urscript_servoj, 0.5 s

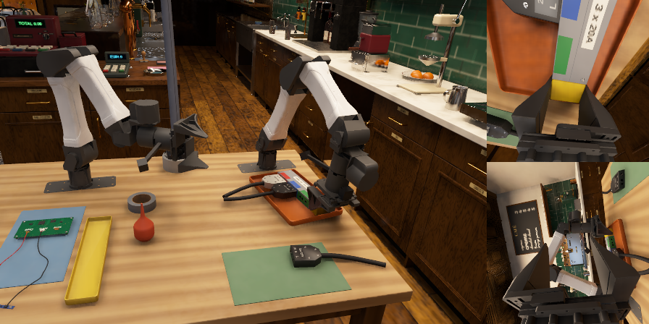R joints 54 -5 152 -58 88 -91, 345 21 203, 57 82 2, 3 0 -100, 75. L joints -9 27 96 64 89 -1, 363 343 21, -11 -4 -99, -13 99 -2, 50. Camera 1143 -135 565, -86 28 -43, 29 96 4
servoj([0.9361, -0.0917, 2.6459, -1.0047, 1.5412, -1.5939]) # right
rq_move(0) # right
servoj([-0.1506, 0.4721, 1.6691, 1.1183, 1.5491, -0.0223]) # left
rq_move(86) # left

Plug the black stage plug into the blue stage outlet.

rq_move(38) # left
